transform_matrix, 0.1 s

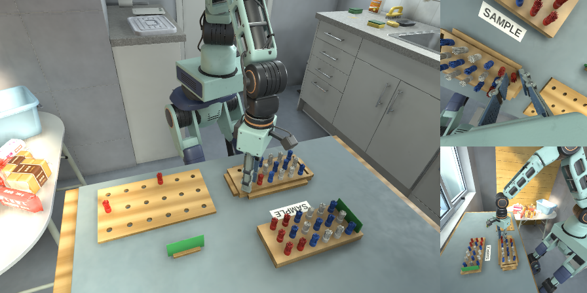R 476 -195 60, 0 0 -100, 50 -87 0, 30. Base. Camera 828 -549 563, -63 46 -63, 56 83 4
matrix: 0.866 0.499 0.004 0.476 0.499 -0.866 -0.001 -0.195 0.003 0.003 -1.000 0.060; gripper: 0.030
base: 0.000 0.000 0.000

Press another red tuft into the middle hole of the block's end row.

matrix: 0.866 0.499 0.004 0.476 0.500 -0.866 -0.002 -0.195 0.002 0.004 -1.000 0.080
